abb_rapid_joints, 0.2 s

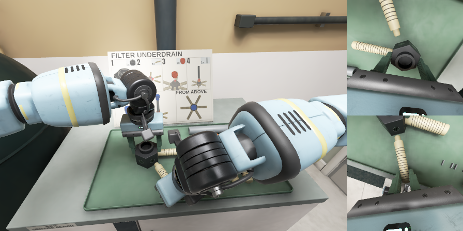R joints 126 26 -98 128 -109 77 -105, 418 -31 46, 32 18 -93, 50 -87 1, 21. L joints 128 15 -100 81 -80 84 65, 551 43 56, 0 0 -100, 1 100 0, 68. Torso joints 375. Base. Head -6 37. Camera 212 -8 431, 80 -8 -60, -10 -100 0
T_ROB_R: MoveAbsJ [126.0,26.3,-97.7,127.9,-109.1,76.7,-105.1], vmax, fine, tool0;
T_ROB_R: g_MoveTo 20.6;
T_ROB_L: MoveAbsJ [128.4,14.6,-100.1,81.1,-80.2,84.0,64.6], vmax, fine, tool0;
T_ROB_L: g_MoveTo 67.5;
Set_torso [374.9];
Set_base [0.0,0.0,0.0];
Set_head [-5.7,36.7];

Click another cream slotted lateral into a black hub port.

T_ROB_R: MoveAbsJ [125.0,25.5,-98.3,125.9,-110.4,75.9,-105.9], vmax, fine, tool0;
T_ROB_R: g_MoveTo 12.5;
T_ROB_L: MoveAbsJ [128.4,14.6,-100.1,81.0,-80.2,84.0,64.6], vmax, fine, tool0;
T_ROB_L: g_MoveTo 57.0;
